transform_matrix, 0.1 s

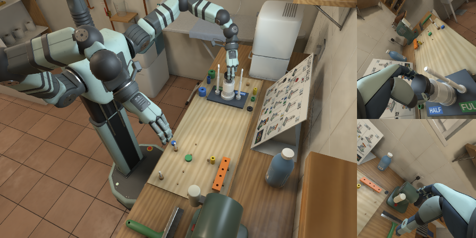R 538 -187 418, 0 0 -100, 100 0 0, 81, tips 13 -10 103, 18 89 104, 3 90 105, -11 90 102. L 464 411 167, 2 1 -100, -60 80 -1, 45, tips 14 -15 104, 20 -72 107, 4 -72 105, -8 -36 46. Base. Camera 852 -433 883, -45 49 -75, 80 59 -9
right matrix: 0.000 1.000 -0.002 0.538 1.000 0.000 -0.002 -0.187 -0.002 -0.002 -1.000 0.418; gripper: 0.081; thumb: 0.013 -0.010 0.103; index: 0.018 0.089 0.104; middle: 0.003 0.090 0.105; ring: -0.011 0.090 0.102
left matrix: -0.803 -0.595 0.024 0.464 -0.595 0.804 0.005 0.411 -0.022 -0.010 -1.000 0.167; gripper: 0.045; thumb: 0.014 -0.015 0.104; index: 0.020 -0.072 0.107; middle: 0.004 -0.072 0.105; ring: -0.008 -0.036 0.046
base: 0.000 0.000 0.000

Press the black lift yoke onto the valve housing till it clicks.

right matrix: 0.000 1.000 -0.002 0.538 1.000 0.000 -0.001 -0.188 -0.001 -0.002 -1.000 0.418
left matrix: -0.803 -0.596 0.022 0.464 -0.596 0.803 0.008 0.410 -0.022 -0.007 -1.000 0.167; gripper: 0.031; thumb: 0.014 -0.026 0.101; index: 0.019 -0.068 0.107; middle: 0.004 -0.065 0.104; ring: -0.008 -0.036 0.047
base: 0.000 0.000 0.001
